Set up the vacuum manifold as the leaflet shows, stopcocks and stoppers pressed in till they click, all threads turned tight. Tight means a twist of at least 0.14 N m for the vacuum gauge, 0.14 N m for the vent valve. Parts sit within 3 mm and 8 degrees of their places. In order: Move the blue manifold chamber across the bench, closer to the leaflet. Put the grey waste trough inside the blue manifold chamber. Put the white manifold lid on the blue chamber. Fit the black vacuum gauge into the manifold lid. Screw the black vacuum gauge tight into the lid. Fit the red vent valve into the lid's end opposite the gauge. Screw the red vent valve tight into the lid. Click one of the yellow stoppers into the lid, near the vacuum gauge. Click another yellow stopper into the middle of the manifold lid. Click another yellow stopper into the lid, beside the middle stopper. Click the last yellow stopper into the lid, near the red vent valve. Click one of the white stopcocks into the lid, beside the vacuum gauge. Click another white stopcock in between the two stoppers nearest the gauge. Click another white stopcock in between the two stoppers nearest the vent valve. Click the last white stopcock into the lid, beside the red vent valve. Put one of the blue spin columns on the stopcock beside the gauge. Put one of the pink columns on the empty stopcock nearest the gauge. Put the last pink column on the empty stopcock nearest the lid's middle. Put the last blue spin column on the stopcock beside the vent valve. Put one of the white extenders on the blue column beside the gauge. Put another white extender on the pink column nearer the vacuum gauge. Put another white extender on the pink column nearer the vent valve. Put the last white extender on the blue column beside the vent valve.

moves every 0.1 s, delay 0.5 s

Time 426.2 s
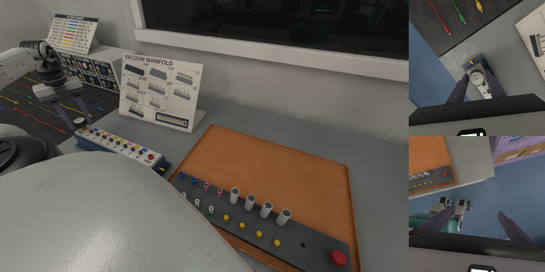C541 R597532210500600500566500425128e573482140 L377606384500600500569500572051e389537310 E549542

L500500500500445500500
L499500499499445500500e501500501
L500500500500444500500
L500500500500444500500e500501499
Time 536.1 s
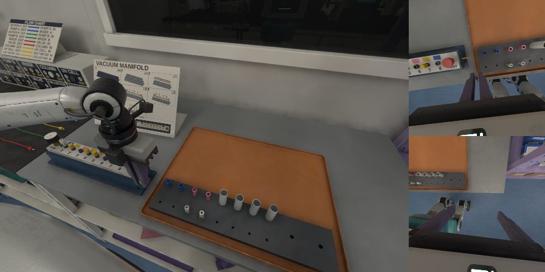C541 R597534247500600500590500455128e602482174 L452606320500600500595500468012e383541299 E527542

L449492520
L451492523500499501500
L453491527
L457491533
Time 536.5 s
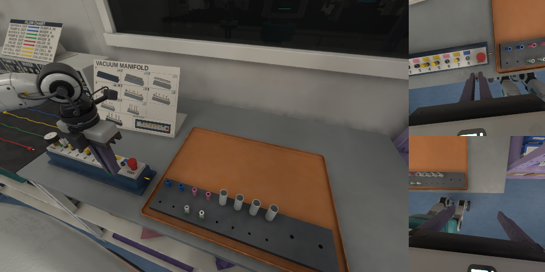C541 R597534247500600500590500455128e602482174 L430602327501600500595499468012e372533281 E527542

L461494537
L467504537
L472513533
L484520521
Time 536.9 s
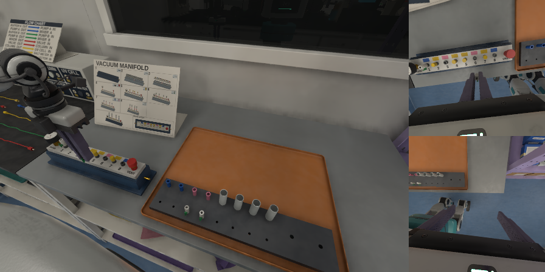C541 R597534247500600500590500455128e602482174 L408598337501600499595499469012e369531272 E527542

L495521508
L500513502
hold
hold
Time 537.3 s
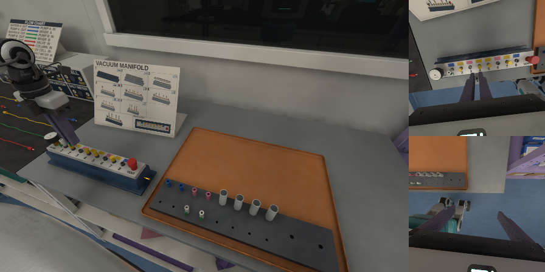C541 R597534247500600500590500455128e602482174 L391597351501600499595499469012e371532278 E527542

hold
hold
L501503500
L501507500
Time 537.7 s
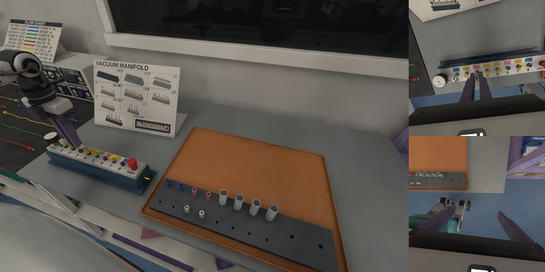C541 R597534247500600500590500455128e602482174 L388604355500600500595500469012e373533282 E527542

L500508500
L500507500
L500505500
L500502500
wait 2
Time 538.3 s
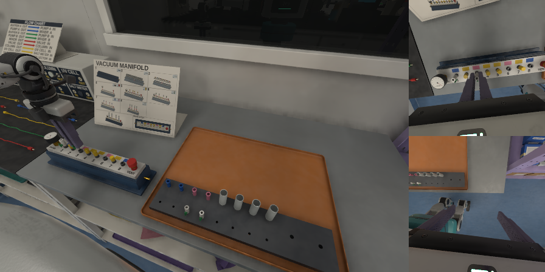C541 R597534247500600500590500455128e602482174 L389606355500600500595500469012e373533282 E527542

L500502500
L500505500
L500507500
L500507500
L500509500
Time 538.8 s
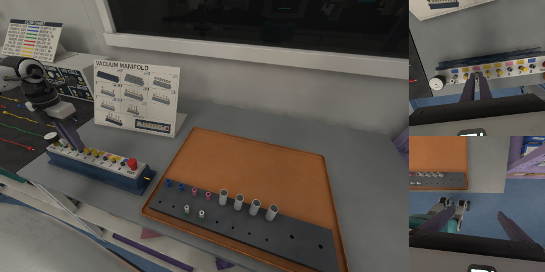C541 R597534247500600500590500455128e602482174 L389607355500600500595500469012e373533282 E527542

L500511500
L500511500
hold
hold
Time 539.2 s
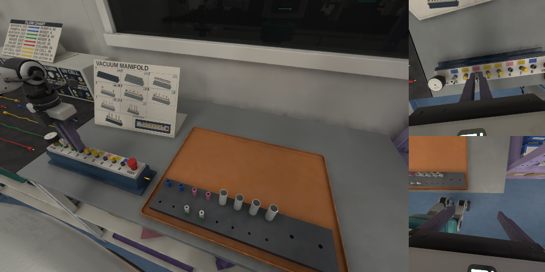C541 R597534248500600500590500455128e601482174 L388609355500600500595500469012e373533283 E527542

L500506500
L500501500500501500510
L500500500500500500508
L500500500500500500500
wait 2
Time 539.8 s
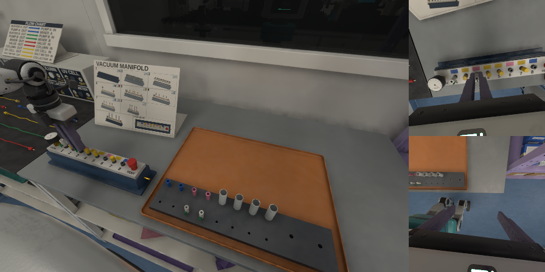C541 R597535248500600500590500455128e601482174 L388609356500600500595500469012e372533283 E527542

hold
hold
hold
L500489500
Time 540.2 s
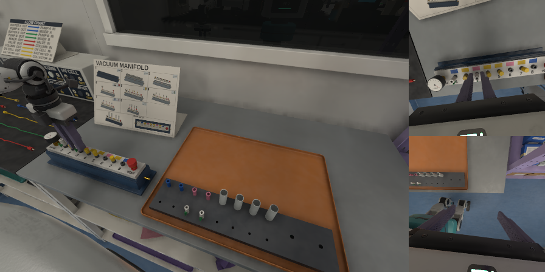C541 R597534247500600500590500455128e602482174 L389609355500600500595500469020e373533282 E527542

L501478499
L508470492
L516469483500500500504e495499489
L525481473
L533496466
L539505464
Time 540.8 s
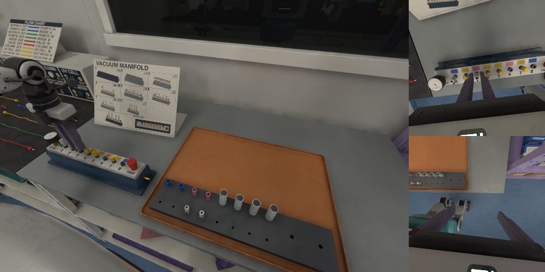C541 R597534247500600500590500455128e602482174 L389607355500600500595500468020e373533282 E527542

L542508466
L545510470
L547510474
L549509479
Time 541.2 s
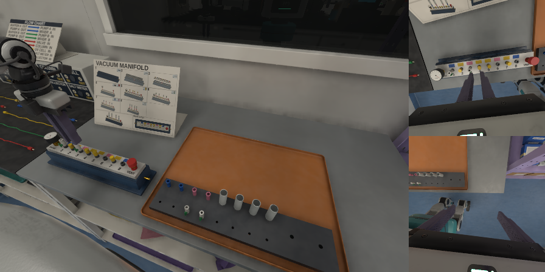C541 R597534247500600500590500455128e602482174 L395596348500600501595501468020e371532277 E527542

L550509481
L551509482
L551509483
L551508483
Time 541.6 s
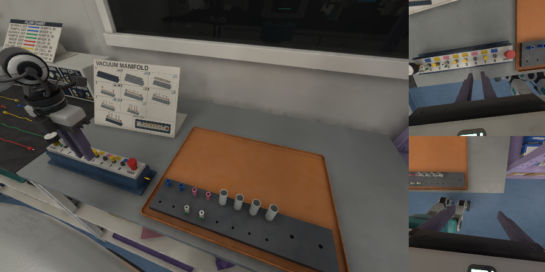C541 R597534247500600500590500455128e602482174 L413598334499600501595501468024e370530273 E527542

L550508483
L550508482e531516541
L550509482
L550509483500501499500
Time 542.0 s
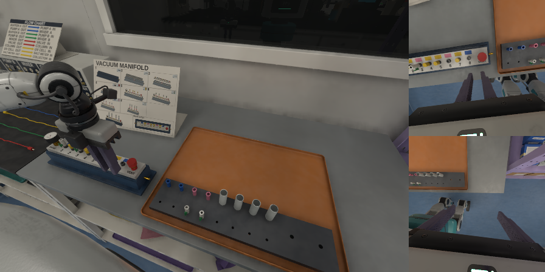C541 R597534247500600500590500455128e602482174 L435602326499600501595501469024e373534283 E527542

L549510482
L546513484
L541517486
L529518490
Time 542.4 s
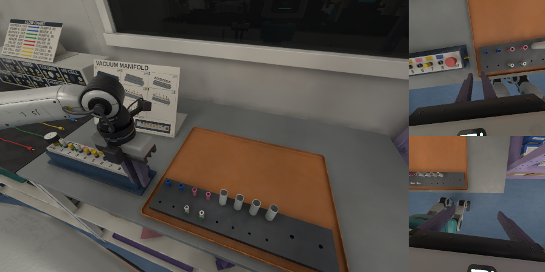C541 R597534247500600500590500455128e602482174 L457606318499600500595501468024e384541301 E527542

L515516495
L506510498
hold
hold
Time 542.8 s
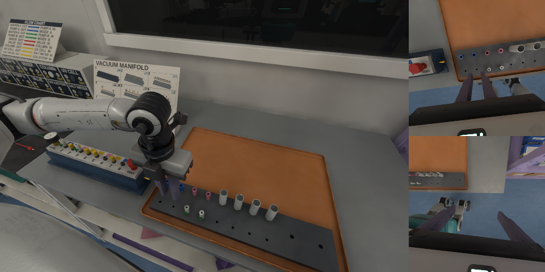C541 R597534247500600500590500455128e602482174 L478610311500600500595501468024e404549317 E527542

hold
L500509500
L500517500
L500519500
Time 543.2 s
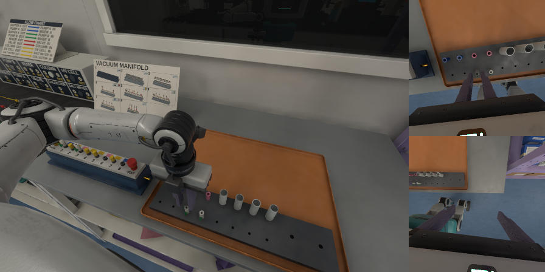C541 R597534247500600500590500455128e602482174 L486617308500600500595500468024e413555320 E527542

L500516500
L500510500500500500500
hold
hold
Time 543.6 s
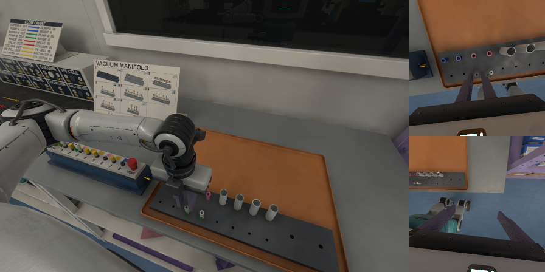C541 R597534247500600500590500455128e602482174 L486620308500600500595500468024e412555320 E527542

L500499500500500500476
hold
hold
hold
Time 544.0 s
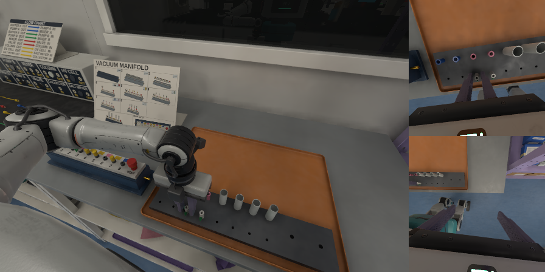C541 R597534247500600500590500455128e602482174 L486625308500600500595500468024e412558319 E527542

hold
hold
hold
hold
L500490500
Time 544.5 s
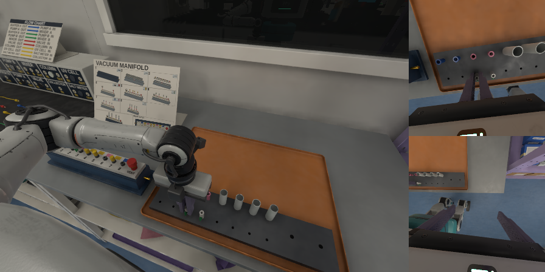C541 R597534247500600500590500455128e602482174 L486625308500600500595500468012e412558319 E527542

L497478501
L485471505
L471470510
L460474513
L455480515
L452485516
L451487517
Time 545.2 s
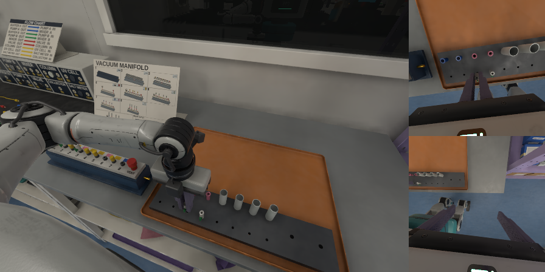C541 R597534247500600500590500455128e602482174 L485619309500600500595500468012e412556319 E527542

L451488517
L451488517
L451488518
L451487519
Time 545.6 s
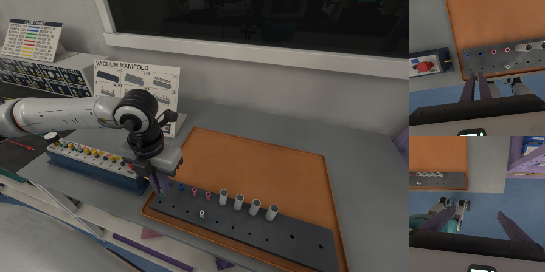C541 R597534247500600500590500455128e602482174 L468608315501600500595499468012e395547311 E527542

L453487522
L456488525e491495481
L460488532
L465490537
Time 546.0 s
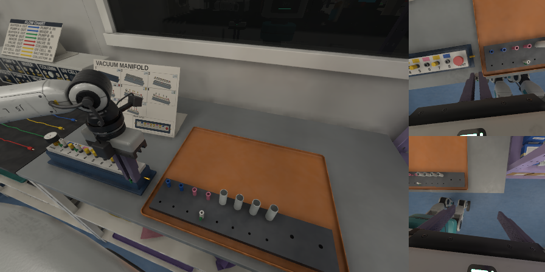C541 R597534247500600500590500455128e602482174 L446603322500600500595500468012e379538294 E527542

L471502536501499501500
L477514531
L488520518
L497520506
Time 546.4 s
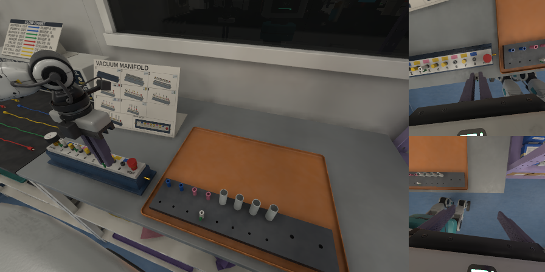C541 R597534247500600500590500455128e602482174 L426597332501600499595499468012e372533281 E527542

L500513501
hold
hold
hold
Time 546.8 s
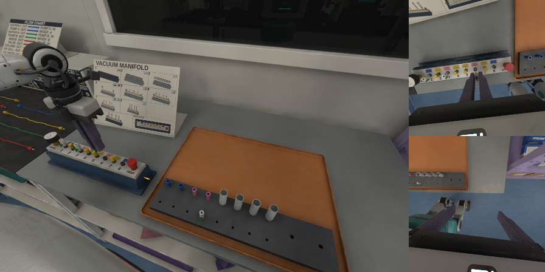C541 R597534247500600500590500455128e602482174 L414599346501600499595499469012e373534283 E527542

L501503500
L501507500
L500509500
L500508500
hold
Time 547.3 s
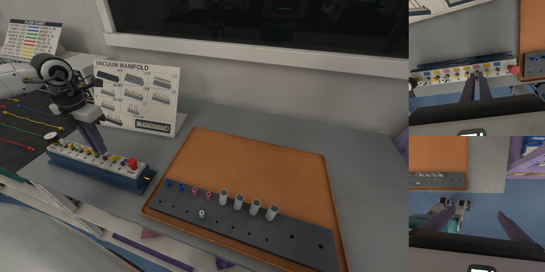C541 R597534247500600500590500455128e602482174 L414604346500600500595500469012e373534283 E527542

hold
hold
L500504500
L500508500
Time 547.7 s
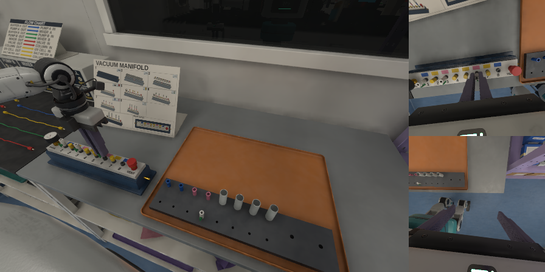C541 R597534247500600500590500455128e602482174 L414606346500600500595500469012e373534283 E527542

L500509500
L500510500
L500511500
hold
hold
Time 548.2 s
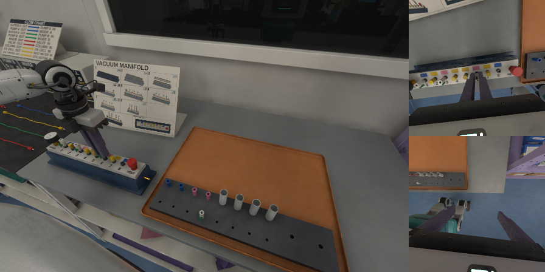C541 R597534247500600500590500455128e602482174 L414608346500600500595500469012e373534284 E527542

L500505500
L500501500499501500510
L500500500499500500508
L500500500500500500500
